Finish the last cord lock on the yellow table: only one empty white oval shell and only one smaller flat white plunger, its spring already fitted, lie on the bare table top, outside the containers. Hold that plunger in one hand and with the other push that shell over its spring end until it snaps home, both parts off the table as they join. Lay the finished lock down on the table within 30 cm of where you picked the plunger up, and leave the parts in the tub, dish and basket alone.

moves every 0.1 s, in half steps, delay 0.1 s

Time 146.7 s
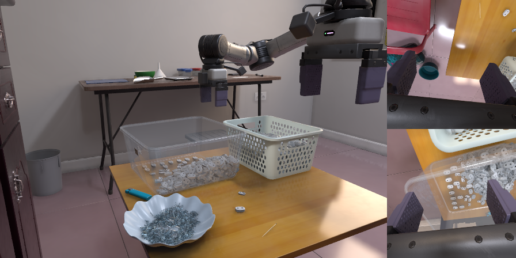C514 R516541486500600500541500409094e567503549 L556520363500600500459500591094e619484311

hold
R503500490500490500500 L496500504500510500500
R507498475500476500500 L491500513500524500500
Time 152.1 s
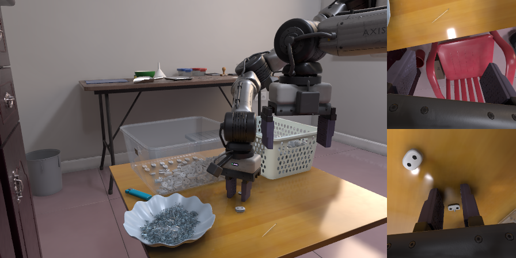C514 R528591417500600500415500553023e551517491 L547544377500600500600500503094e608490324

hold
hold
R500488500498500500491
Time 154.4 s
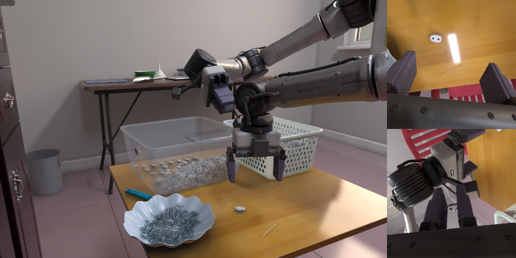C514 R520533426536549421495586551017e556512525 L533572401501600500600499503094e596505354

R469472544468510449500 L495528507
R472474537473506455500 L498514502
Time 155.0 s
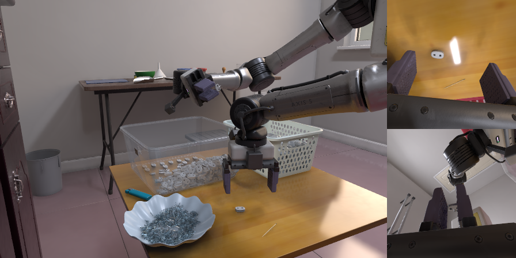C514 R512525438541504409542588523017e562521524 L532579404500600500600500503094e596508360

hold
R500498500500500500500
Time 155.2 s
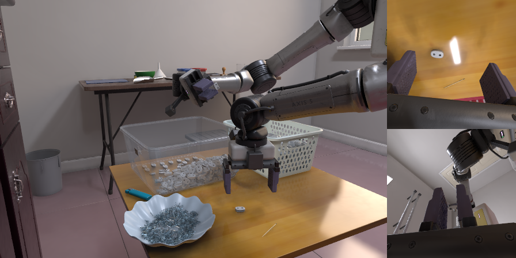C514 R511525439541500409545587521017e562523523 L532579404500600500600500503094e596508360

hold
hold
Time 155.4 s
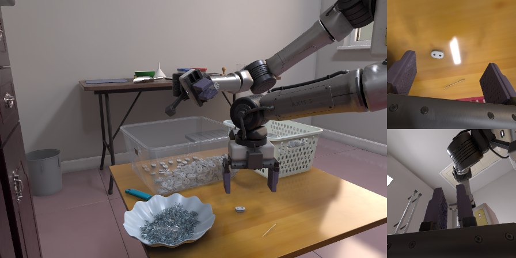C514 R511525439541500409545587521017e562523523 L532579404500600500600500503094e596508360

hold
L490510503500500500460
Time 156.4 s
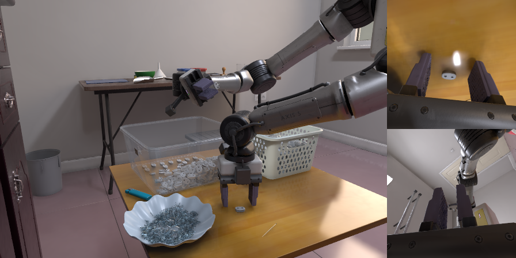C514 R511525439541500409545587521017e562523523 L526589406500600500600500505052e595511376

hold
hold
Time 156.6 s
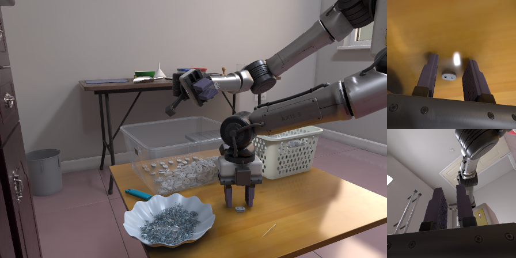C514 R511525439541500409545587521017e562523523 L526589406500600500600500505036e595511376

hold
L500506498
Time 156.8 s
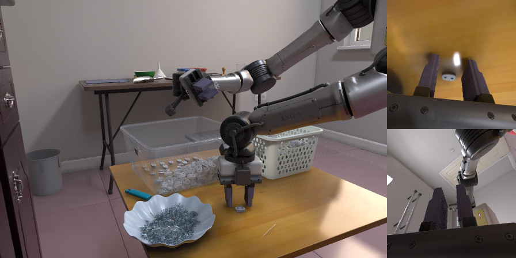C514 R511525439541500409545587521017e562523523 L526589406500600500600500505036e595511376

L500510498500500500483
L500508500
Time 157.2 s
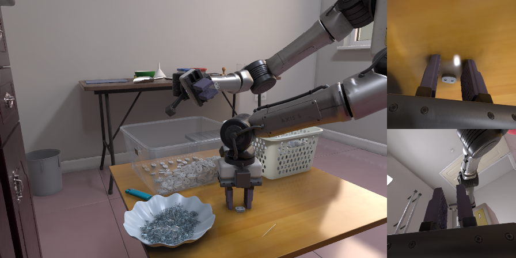C514 R511525439541500409545587521017e562523523 L526590406500600500600500505029e595512378

hold
hold
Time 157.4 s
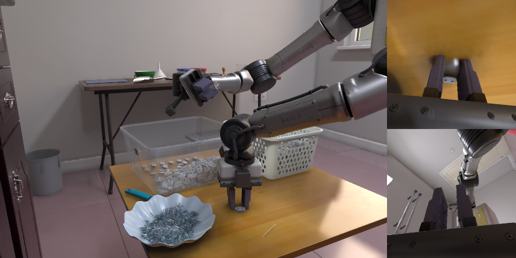C514 R511525439541500409545587521017e562523523 L526590406500600500600500505022e595512378

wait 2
L502484500500500498490
L502466500500500500490
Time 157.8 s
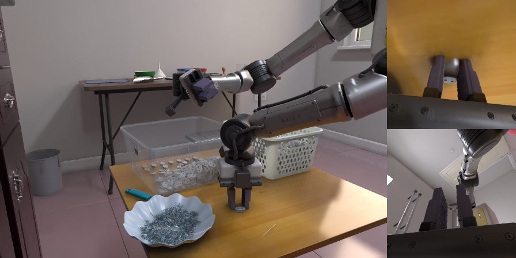C514 R511525439541500409545587521017e562523523 L526590406500600500600500505022e596512378

L504446500509504505490
L508430499519508508500e505478405
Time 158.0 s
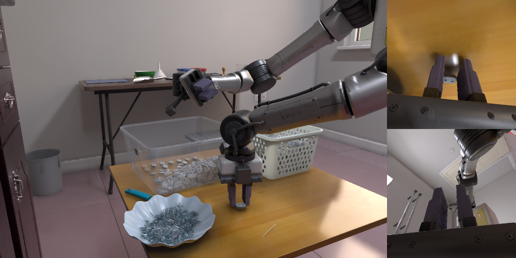C514 R511525439541500409545587521017e562523523 L526587406500600500600500505022e595511374

L512424499530514513500e516480393
L514424502536518518500
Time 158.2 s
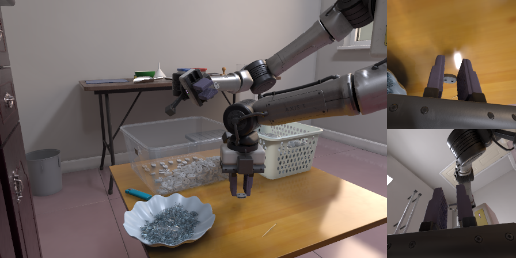C514 R511525439541500409545587521017e562523523 L527580406497600507600503502022e596509364

L517422506543520523500
R500500500 L519422506545522527500
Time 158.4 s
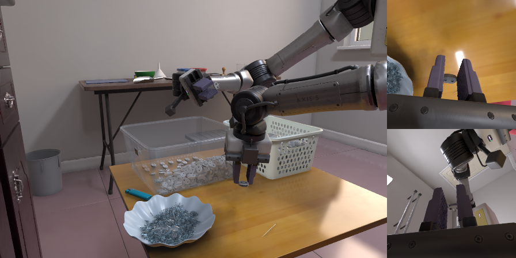C514 R511525439541500409545587521017e562523523 L528571406491598520599510496022e598507353

R505500489 L521422504546520531500
R509500477 L521420506546520533500
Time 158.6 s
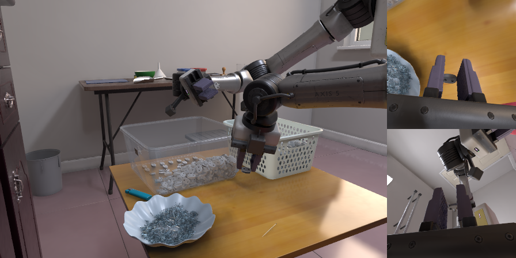C514 R511525439541500409545587521017e562523523 L530563407484592536597521491022e603508343

R518500462 L521420506544520533500
R521500453 L521422504544518535500e553522452
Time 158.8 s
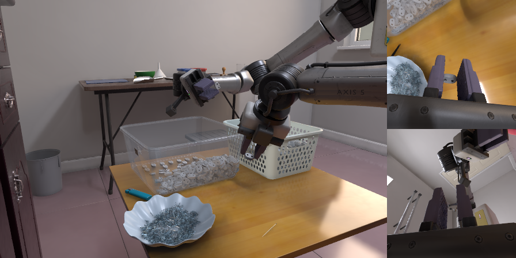C514 R512524436541500409545587521017e562523522 L532554407476582552593535488022e609510335

R522500449 L521420504545516537500
R522500449 L521418506543514537500
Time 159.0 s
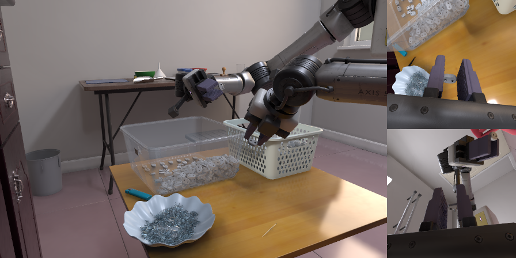C514 R514525431541500409545587521017e563524520 L535546408470569566587548489022e615512330

R522500449 L523418507543512539500
R522500449e498508480 L521418508543510541500
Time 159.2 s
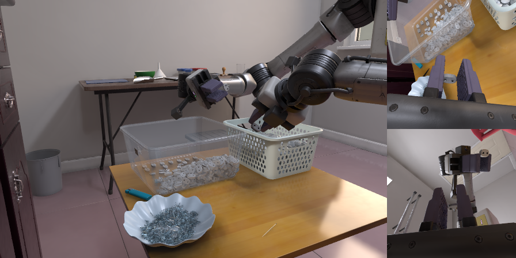C514 R517524426541500409545587521017e563526518 L537537408466554577579561493022e620516327

R522500449e496506480 L517422510541508541500
R520500451e497508478 L514430513539504542500
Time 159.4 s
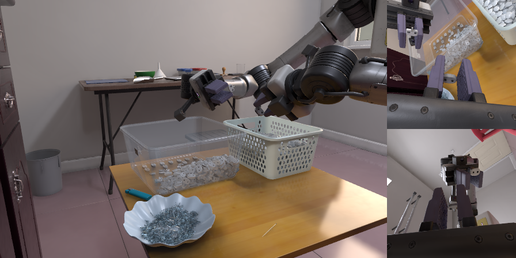C514 R519525420541500409545587521017e563527515 L540528409462536585569573500022e626521326

R517500460e499508478 L504444520534502536500
R514500468e500506482 L495462527527502527500
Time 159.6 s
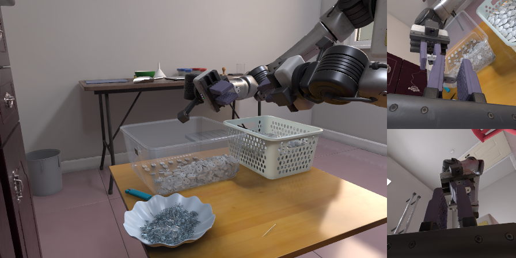C514 R522525415541500409545587521017e562528513 L541520410460517590557582510022e629527328

R510500479 L485482528518502514500
R504500485 L478498523
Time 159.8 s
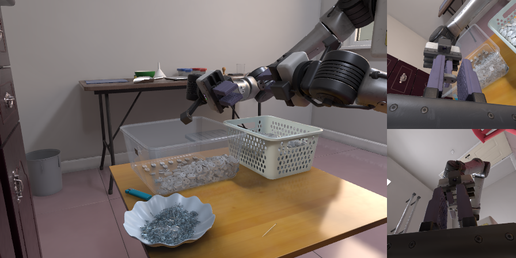C514 R524525411541500409545587520017e562528511 L541515413459504591548586518022e630532334

L481506512
R502500496 L486508502
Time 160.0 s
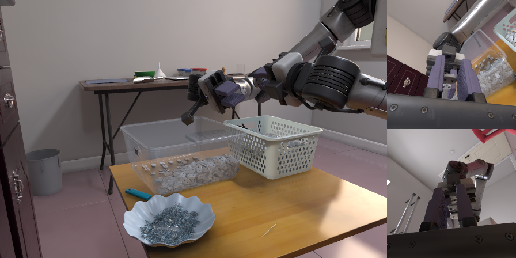C514 R524525410541500409545587521017e562529510 L539515415460500592546586521022e629533338

L492506497
L494504499
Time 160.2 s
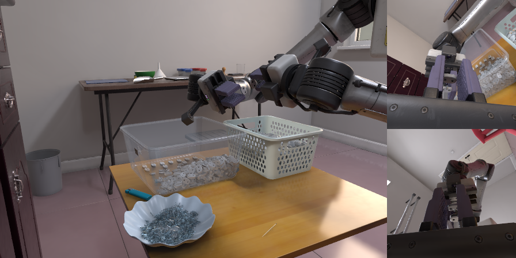C514 R524524409541500409545587521017e562529510 L537516416460500591546586521022e628533339

L496502498
hold
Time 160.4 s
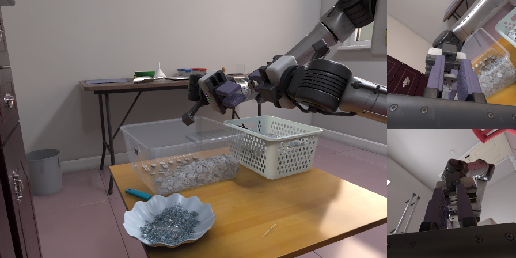C514 R524525409541500409545587521017e562529510 L536516415460500591547586521022e628533339

hold
R500500500
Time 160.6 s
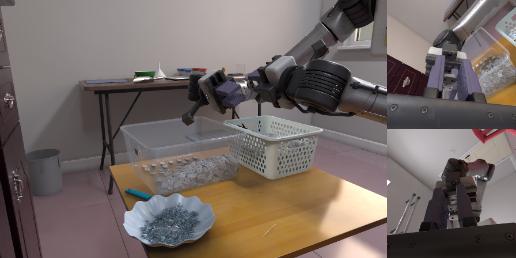C514 R524524409541500409545587521017e562529510 L536516415460500591546586521022e627533339

L500502500
L498504498
L494504497
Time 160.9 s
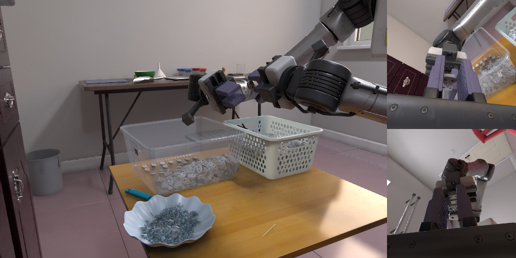C514 R524525409541500409545587521017e562529510 L536517415459500591546586521022e628533339

L494504497
L494504499
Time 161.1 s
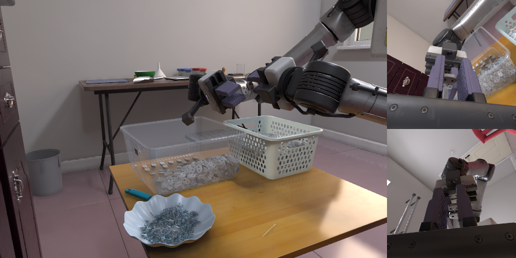C514 R524525409541500409545587521017e562529510 L536517415460500591546586521022e627534340

L498504498
L498502498
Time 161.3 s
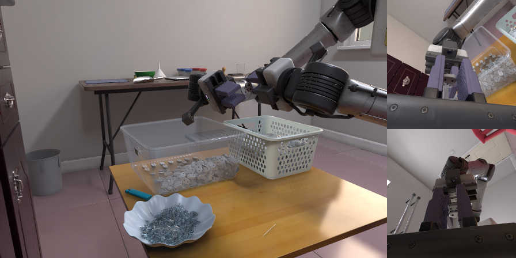C514 R524524409541500409545587521017e562529510 L535517415460500591547586521022e627534340

hold
L498500502
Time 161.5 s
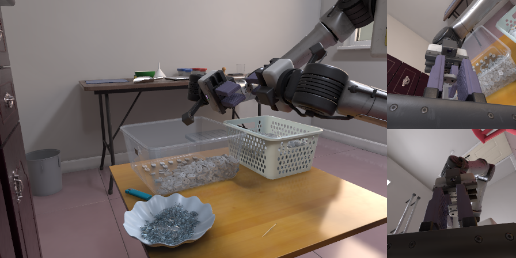C514 R524524409541500409545587521017e562529510 L535518414460500591547586521022e627534340

L498500500
hold
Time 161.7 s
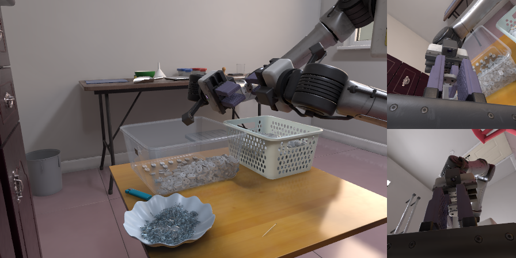C514 R524525409541500409545587521017e562529510 L535518414460500591547586521022e627534340

hold
L498502500
hold
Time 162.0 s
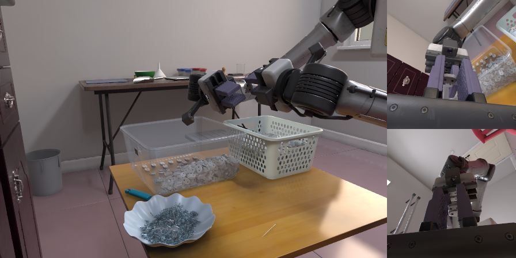C514 R524524409541500409545587521017e562529510 L534518414460500591546586521022e627534340

hold
L498502498
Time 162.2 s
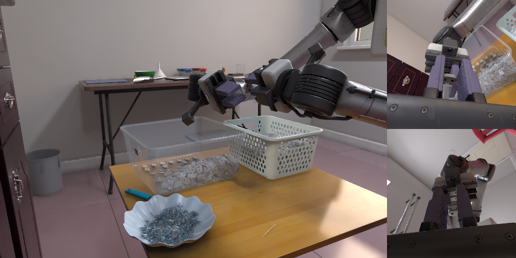C514 R524524409541500409545587521017e562529510 L534518414460500591546586521022e627534341

hold
L498502498
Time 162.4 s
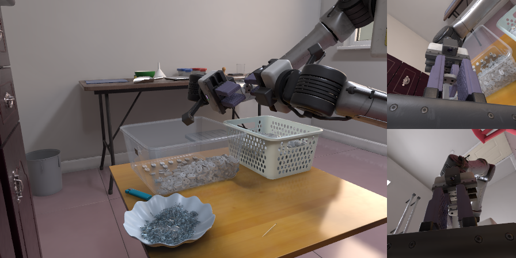C514 R524525409541500409545587521017e562529510 L534518414460500591546586521022e627534341

hold
hold
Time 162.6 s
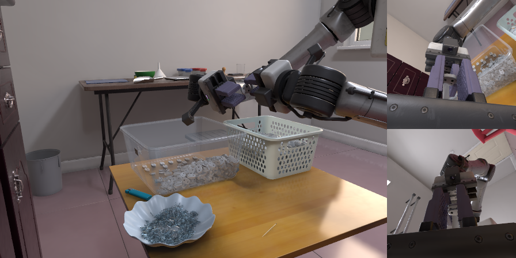C514 R524525409541500409545587521017e562529510 L534518414459500591546586521022e627534341

hold
L496504498
L492506497
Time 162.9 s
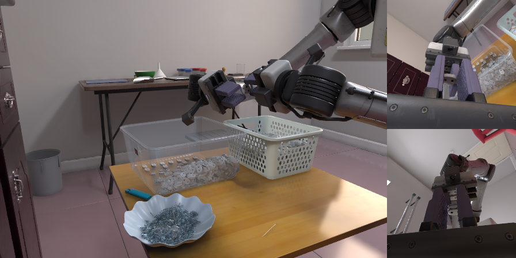C514 R524525409541500409545587521017e562529510 L534518414460500591546586521022e627534341

L489506495
L489506495
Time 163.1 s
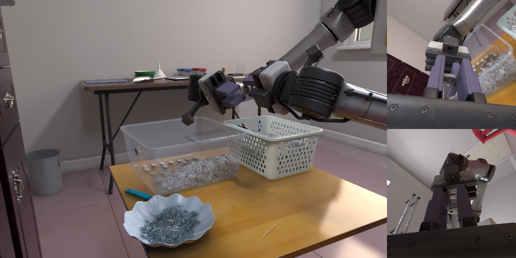C514 R524525409541500409545587521017e562529510 L533519414460500592546586521022e626534342

L487508493500498498500
L487510491
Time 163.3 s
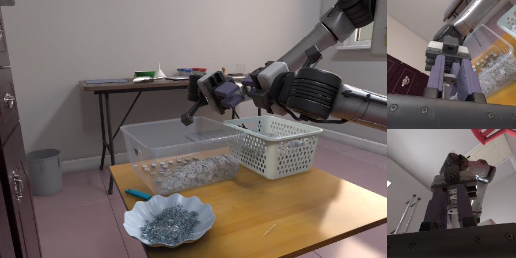C514 R523525409540501408545587521017e562529510 L532519414461499592547586520022e626534342

hold
hold
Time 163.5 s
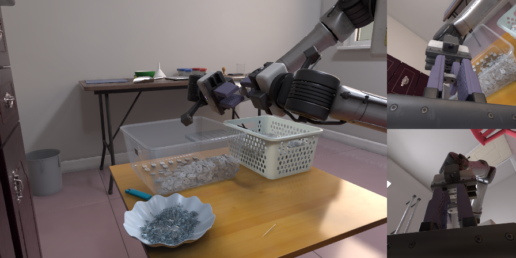C514 R523525409540501408545587521017e562529510 L532519413461499592547586521022e625534343

L491506495
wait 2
L495504495
L500502498
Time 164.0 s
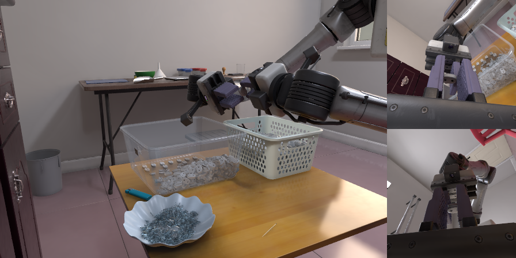C514 R523525409540501408545587521017e562529510 L532519413461499592547586521022e625534343

L504498500
L508496501
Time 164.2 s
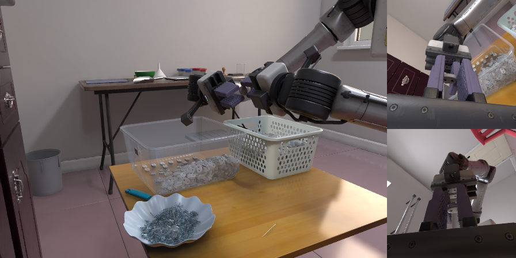C514 R524525409540501408545587521017e562529510 L532519414460500592547586521022e626534342

L506496501
L504498502e501496494
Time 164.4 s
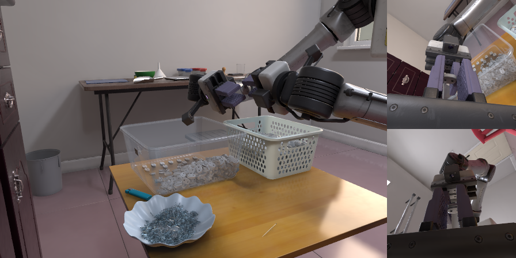C514 R524525409541500409545587521017e562529510 L533519414459500591547586521022e626534342

Le501496494
hold
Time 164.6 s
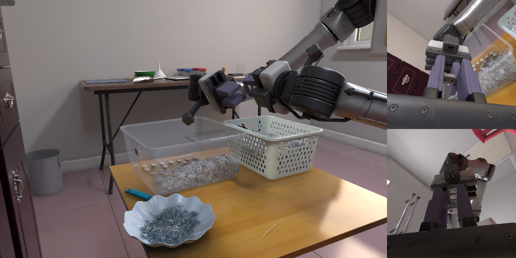C514 R525524409541500409545587521017e562529510 L533519414459500591547586521022e626534341

hold
R498500500500500498523
L500500500
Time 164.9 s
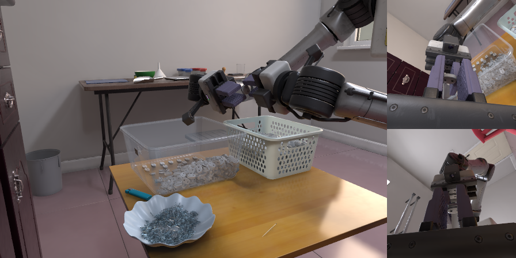C514 R525524409541500409545587521017e562529510 L533519414459500591547586521022e626533341

R498500500500502500500
L498500500
